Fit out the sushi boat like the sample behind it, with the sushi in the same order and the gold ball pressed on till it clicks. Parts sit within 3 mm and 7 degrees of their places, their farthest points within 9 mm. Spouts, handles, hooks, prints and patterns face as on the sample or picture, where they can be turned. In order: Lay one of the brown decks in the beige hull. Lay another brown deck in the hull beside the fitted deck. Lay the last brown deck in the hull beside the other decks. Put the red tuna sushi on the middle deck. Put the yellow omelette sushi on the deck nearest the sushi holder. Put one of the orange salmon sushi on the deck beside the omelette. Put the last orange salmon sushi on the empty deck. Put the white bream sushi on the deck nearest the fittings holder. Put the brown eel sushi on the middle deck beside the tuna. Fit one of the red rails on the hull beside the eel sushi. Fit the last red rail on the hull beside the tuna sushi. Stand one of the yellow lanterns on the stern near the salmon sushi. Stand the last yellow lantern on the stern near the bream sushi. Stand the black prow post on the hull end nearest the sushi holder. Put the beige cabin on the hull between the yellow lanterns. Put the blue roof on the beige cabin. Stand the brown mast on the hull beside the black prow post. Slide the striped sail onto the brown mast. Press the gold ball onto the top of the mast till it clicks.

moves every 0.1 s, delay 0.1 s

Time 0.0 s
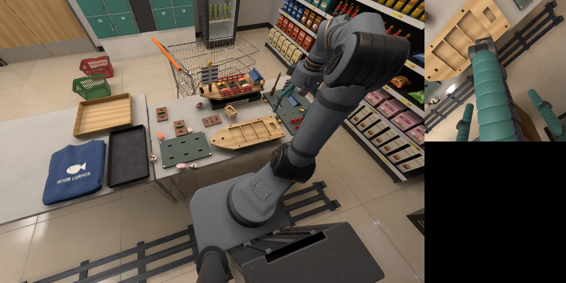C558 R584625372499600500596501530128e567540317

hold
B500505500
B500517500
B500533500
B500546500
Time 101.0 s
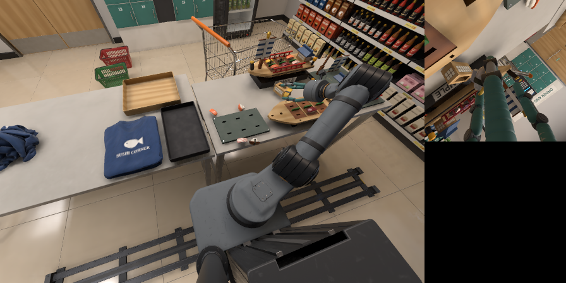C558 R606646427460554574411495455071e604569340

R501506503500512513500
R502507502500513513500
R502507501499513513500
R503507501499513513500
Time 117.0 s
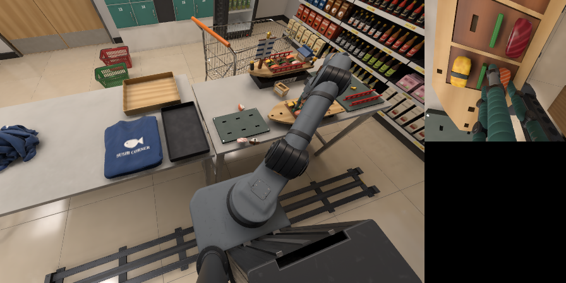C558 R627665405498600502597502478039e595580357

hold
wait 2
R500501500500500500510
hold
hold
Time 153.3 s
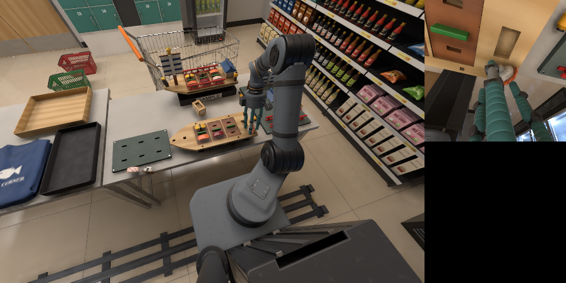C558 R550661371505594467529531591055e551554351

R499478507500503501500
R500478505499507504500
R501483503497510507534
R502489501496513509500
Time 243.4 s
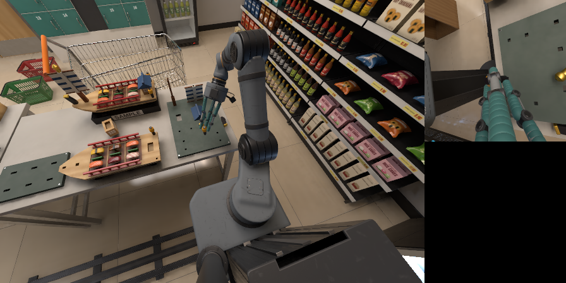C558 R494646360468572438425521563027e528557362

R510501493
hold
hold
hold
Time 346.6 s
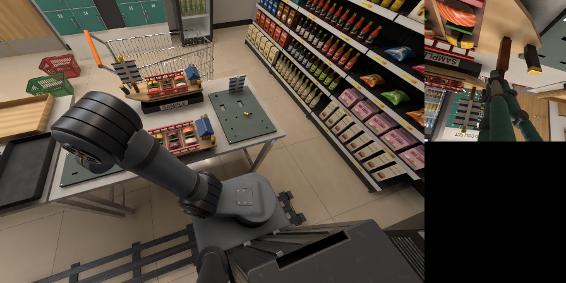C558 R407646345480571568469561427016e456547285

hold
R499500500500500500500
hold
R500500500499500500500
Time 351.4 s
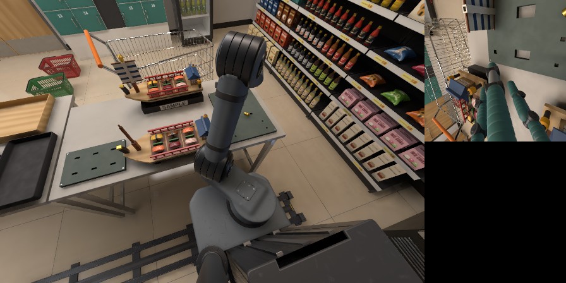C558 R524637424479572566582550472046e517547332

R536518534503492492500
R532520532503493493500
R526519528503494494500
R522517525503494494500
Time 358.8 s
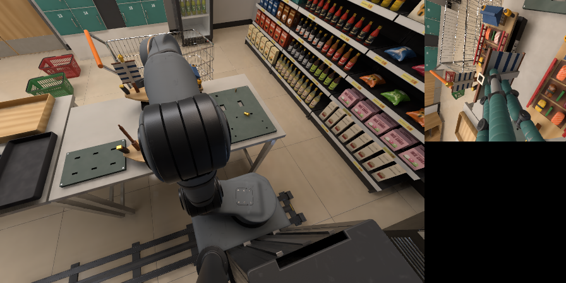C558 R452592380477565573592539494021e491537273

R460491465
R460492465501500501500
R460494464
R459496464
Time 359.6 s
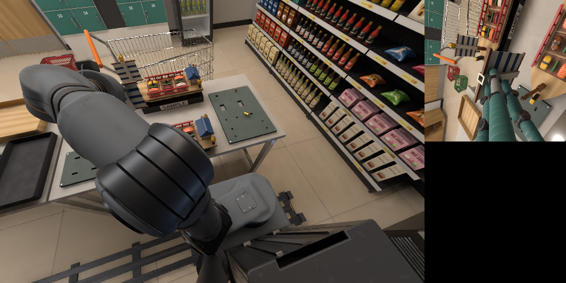C558 R418589349477563574592540494021e484539264

R472506477500499500500e487502502
R476506479e487502500
R481505482e489502500
R490503490e494501501
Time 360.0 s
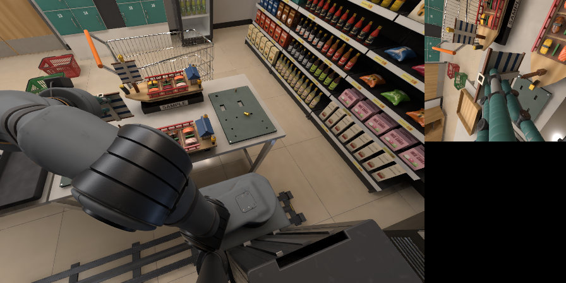C558 R407591340477563574592539495021e479540264

R497501498500500501500e499500501
hold
hold
hold
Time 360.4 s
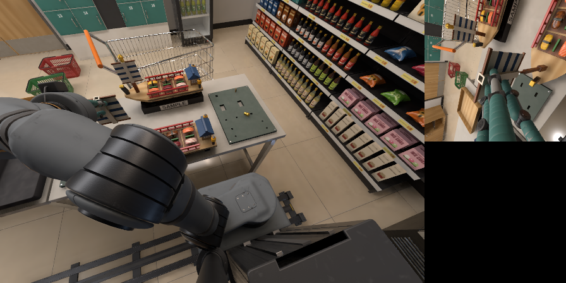C558 R407591339477563574591540495021e478539264

hold
R501501500
R502503499
R502504498500501499500
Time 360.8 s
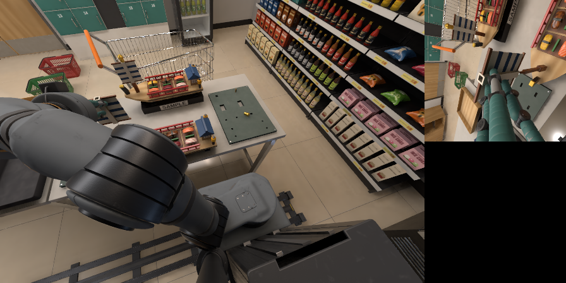C558 R407592339477563574591540494021e479539264

R501505497
R500505497
R501505498
R501505499
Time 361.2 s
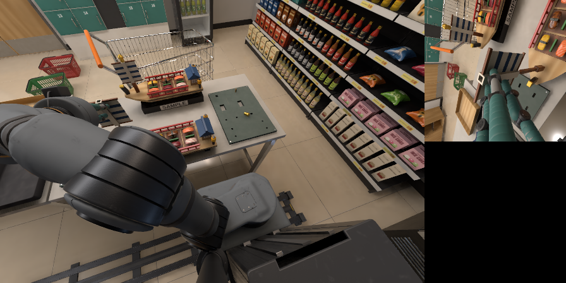C558 R407594338478563575592539494021e478540264

R500505500e500499504
R500505500e500499505
R500506500
R500506500
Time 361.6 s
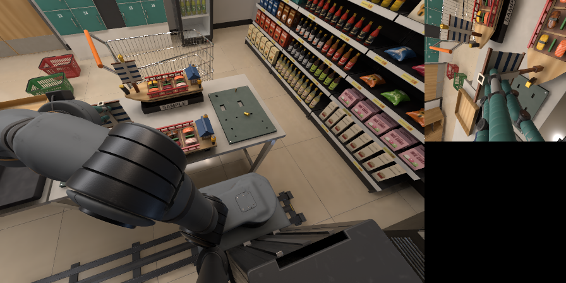C558 R408597338478563575592539494021e478539264

R500506499
R500505500
R501505501
R501505500
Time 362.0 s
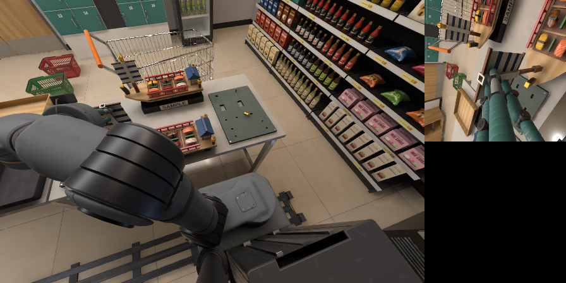C558 R408599338478563575592539494021e478539265

R500505500
R500505500
R501506501
R501504501
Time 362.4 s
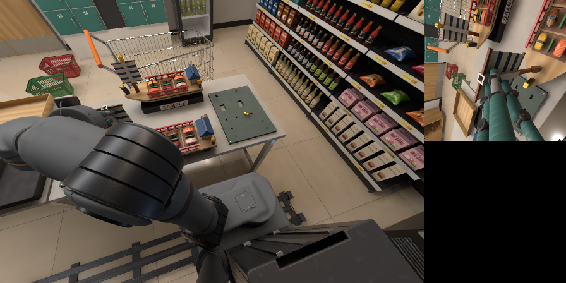C558 R408602338478563575592539494021e478540265

R500502500
hold
hold
hold
R501509500
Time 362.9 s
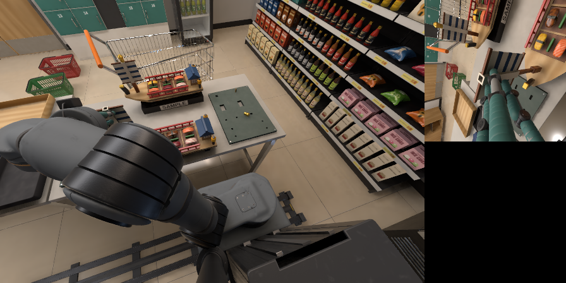C558 R408602338478563575592539494021e477540265

R501519500
R500523500
R500523500
R500523499
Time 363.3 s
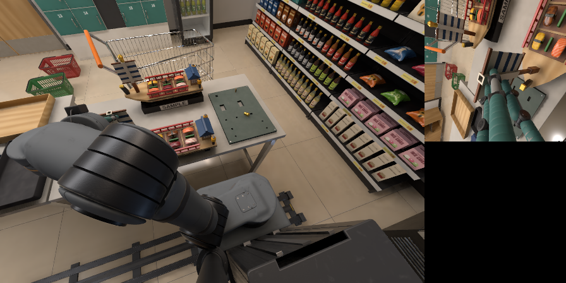C558 R408611338478563575592539494021e474541265

R500523499
R500523500
R500523500
R500522500
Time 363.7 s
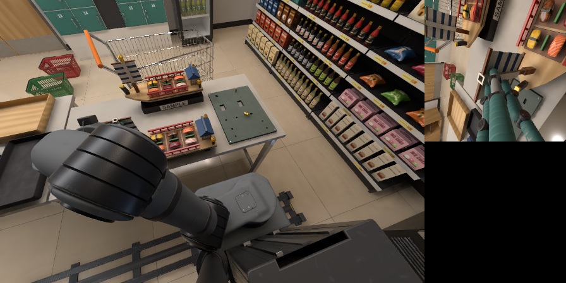C558 R408620338478563575592539494021e470543267

R500520499
R500515499
R500509500
R500504500
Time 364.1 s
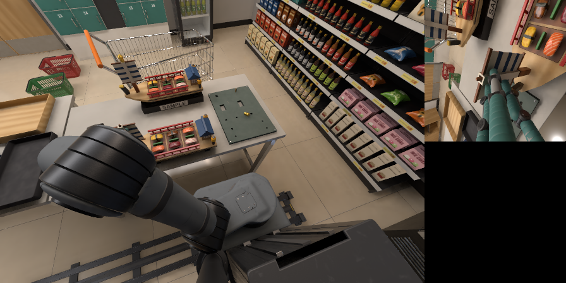C558 R408628338478562575592540494021e466544267

hold
hold
hold
R499500500500500500500
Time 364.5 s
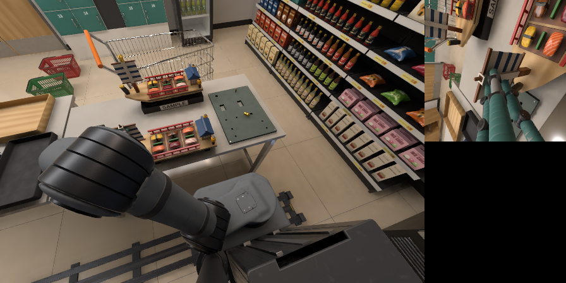C558 R408628338478562575592540494021e466544267

hold
hold
hold
R500500501500500500514
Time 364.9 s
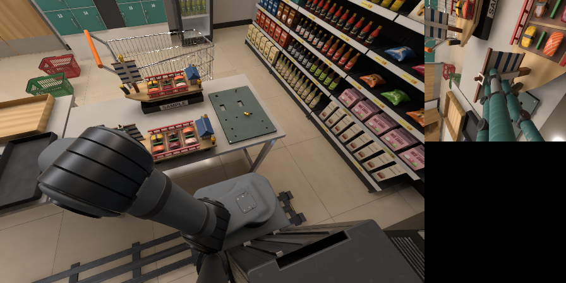C558 R408628338478562575592540494021e466544267

hold
R500500500
hold
hold
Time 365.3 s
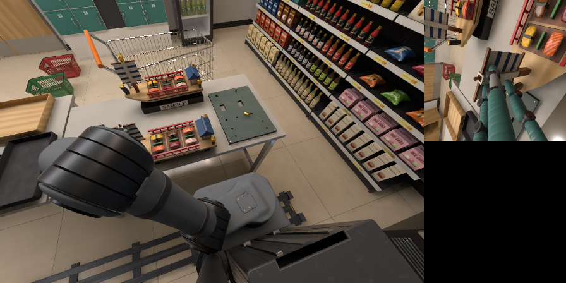C558 R408628338478562575592540494035e466544267

R501497496499500500500
R503492491
R504488488e510493496
R504488488
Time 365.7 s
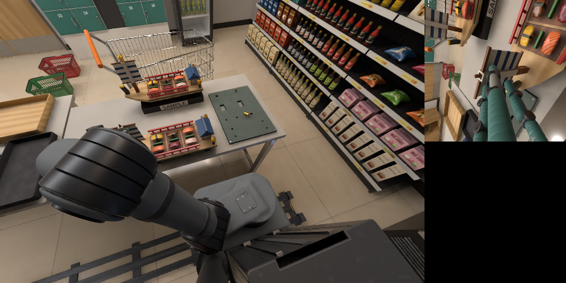C558 R409625335478562575592540494035e469543266

R503493493
R501497497
R500499499500500499500
hold
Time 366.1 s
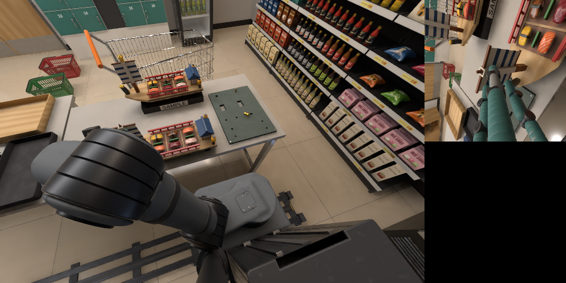C558 R410623333478563575592539494035e471542265

hold
hold
R500497500
R500491500e500491500
R500483500e499482500
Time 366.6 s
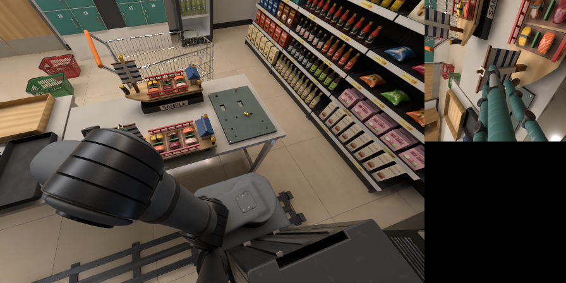C558 R410622333478563575592539494035e471541265

R500477500e500478500
R500474500e503478499
R500476500e502479500
R500479500e501480500
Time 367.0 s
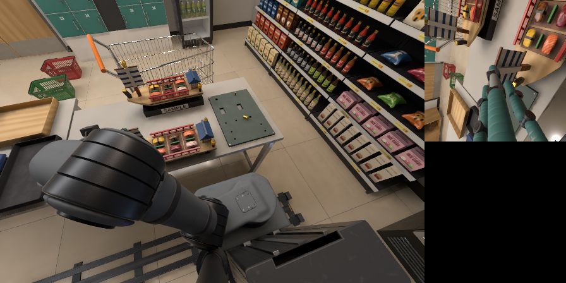C558 R410621333478563575592539494035e472540264

R500482501e500481500
R500482500e499481500
R500483500e499481500
R500488500e496482500
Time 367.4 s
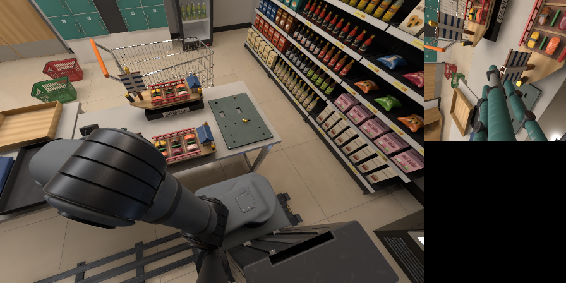C558 R410621333478563575592539494035e472541264

R500495500
hold
hold
hold
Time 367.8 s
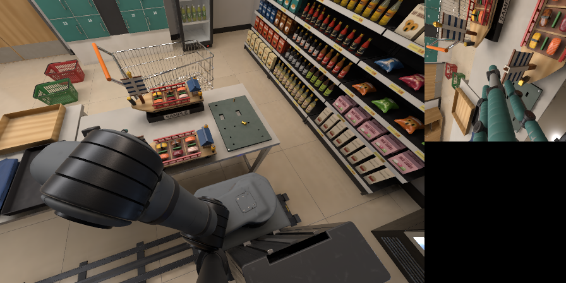C558 R410623333479563575592539494035e471542264

hold
R512503506497501500504
R525508513493502500500
R538511520490502499500
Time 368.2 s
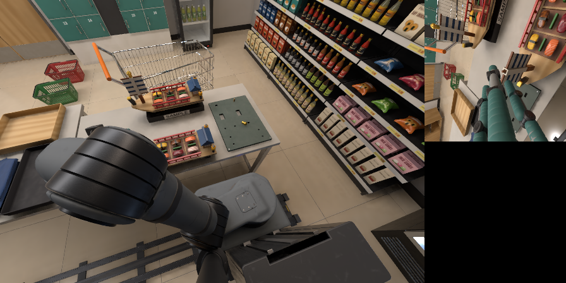C558 R417625337480568571592538490039e474541266

R544513523488502499500
R547514524487503499500
R547515524486504499500
R546515524486503499500
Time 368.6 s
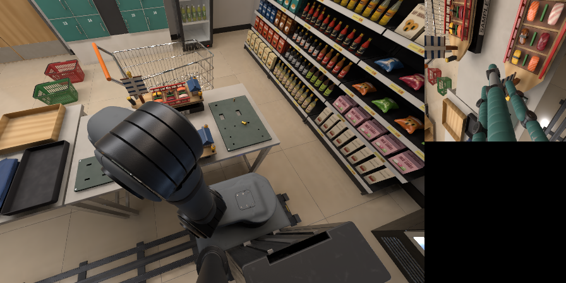C558 R435631346483579559592535480039e485538273

R547514525487503499500
R547514524487503498500e515499526
R547515523487503498500e510500528
R547515522487503499500e507500532
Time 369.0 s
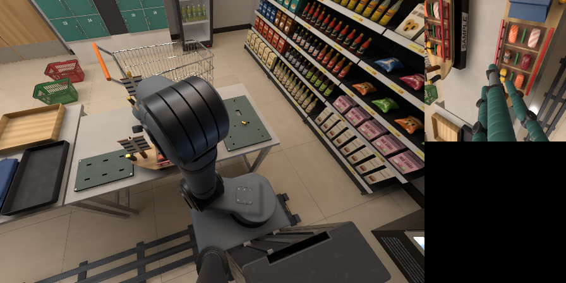C558 R455637356487589543591528469039e492537284

R547515523487503499500e506500536
R547515524488503500500e509501540
R546516523489502501500
R546516523492502502500
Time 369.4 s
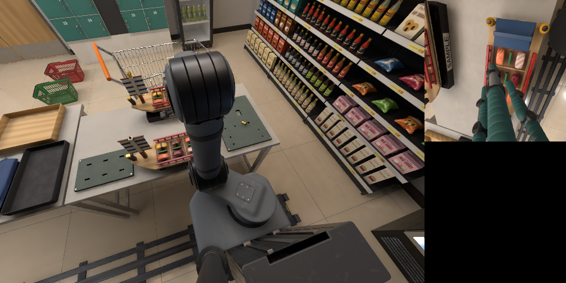C558 R476644366487596526589523461039e496538301

R546517523494502503500
R545518523495502504500
R545519524497503505500
R544520524499503506500
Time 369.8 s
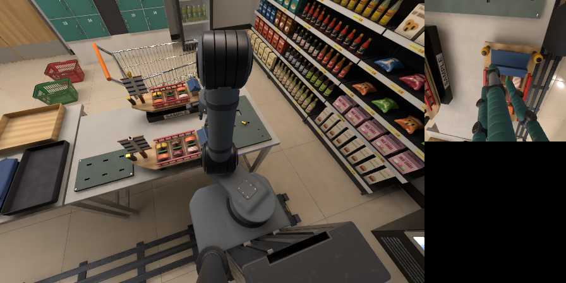C558 R498653378481596519585526455039e508539321

R544520523501502508500
R543521523503502509500
R544522523505503510500
R543522523506503511500
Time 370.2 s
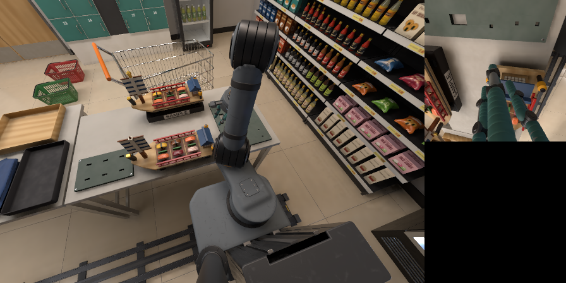C558 R517662389468592524579540453039e527544340

R542522523506503511500
R542522524506503511500
R542522524506503511500
R542522524506503511500
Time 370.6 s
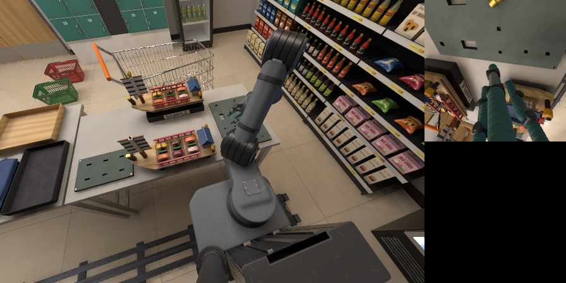C558 R533671398456584532569554453039e551556353

R541522523506503511500
R538525520505503509500
R534528517504502506500
R525526512503501503500
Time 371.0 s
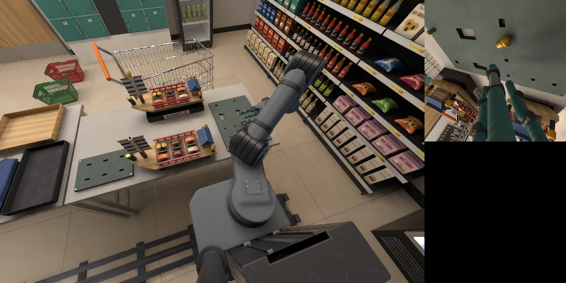C558 R552684408445574539559567455039e573574360

R516521506
R507512502
hold
hold
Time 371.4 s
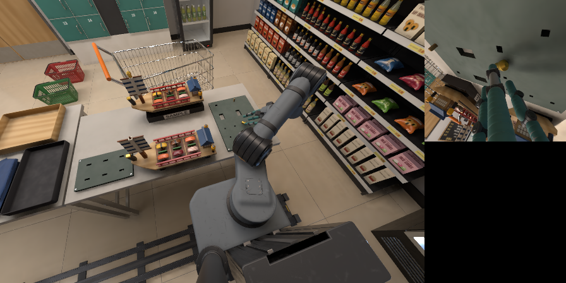C558 R555688409445574540558568455039e578581361

R499500500
R499501501
R497504503
R495508506
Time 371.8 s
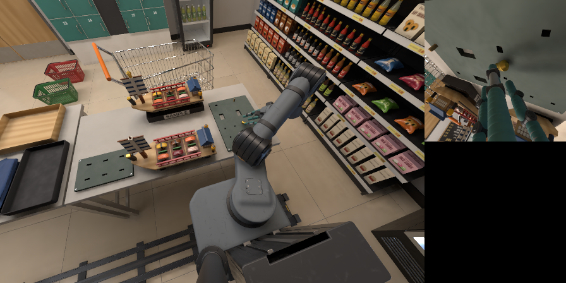C558 R554689410446574540559568455039e578581362

R496512505
R498513502
R500513500
R500511500
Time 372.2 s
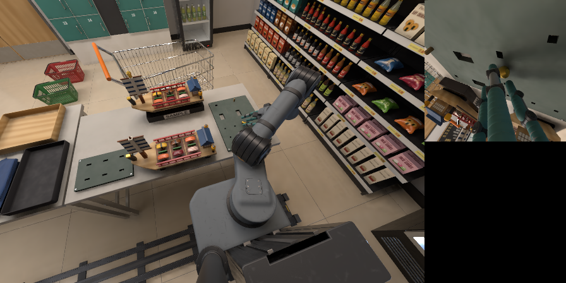C558 R553694411446574540559567455039e578586364

R500507500
hold
hold
R500500499501500500461
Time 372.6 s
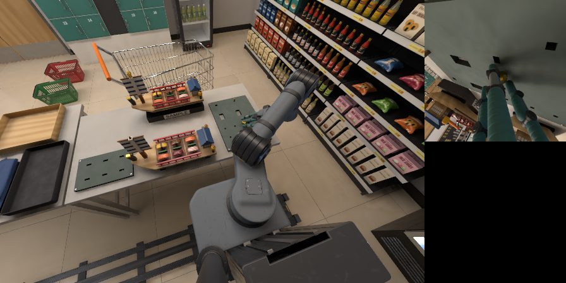C558 R553696411446574540559567455039e578588364

hold
hold
hold
hold
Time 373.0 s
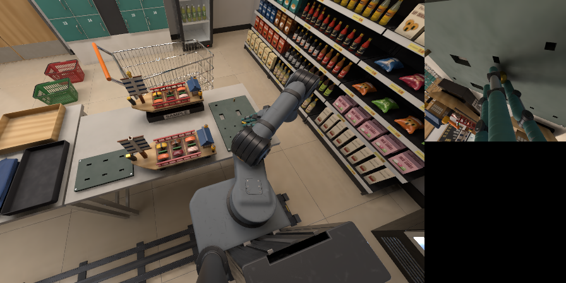C558 R553696411446573541559568456029e578588364

hold
hold
hold
hold
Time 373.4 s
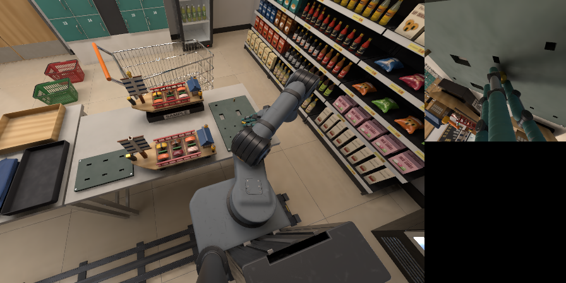C558 R553696411446573541559568456028e578588364

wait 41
R500499500
R500493501
R500487501499500500500
R500485500
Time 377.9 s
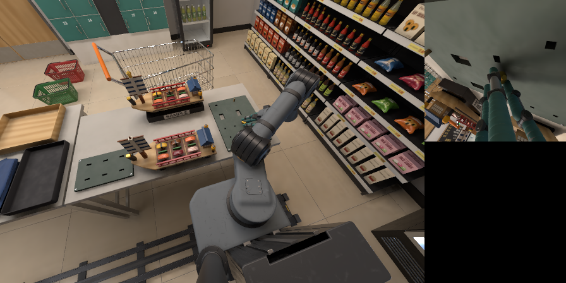C558 R553693411446574540559568455027e578585363

R500487500
R500492500
hold
hold
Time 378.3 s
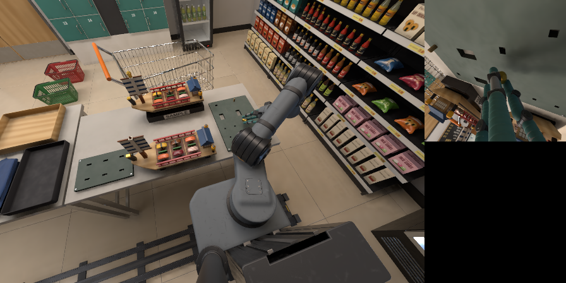C558 R553689411446574540559567455027e577582363

hold
R499499499500499499500
R492492494501496497500
R483483488503493494500
